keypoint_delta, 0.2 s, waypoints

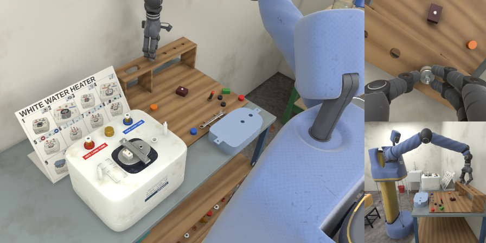R -80 914 1386, -1 100 0, -25 0 -97, 18, tips 0 -20 176, 15 20 178, -15 21 178. Base. Camera 1113, 5 70 71, 100 -7 0

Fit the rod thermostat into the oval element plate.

R500495500496500486503500514t500517493i500488495m500486495 B500500500
